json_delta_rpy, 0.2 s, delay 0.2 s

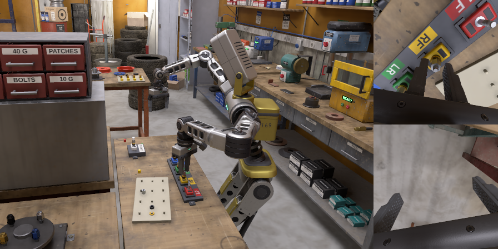R 478 -355 132, 0 0 -100, 75 66 0, 110. L 310 281 73, 0 0 -100, 65 76 0, 24. Base. Camera 307 1503 757, 0 -93 -36, -100 -1 4

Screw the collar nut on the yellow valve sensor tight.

{"left": {"position": {"x": 0.1, "y": 0.0, "z": -7.5}, "rotation": {"roll": 0.0, "pitch": 0.0, "yaw": 8.9}}}
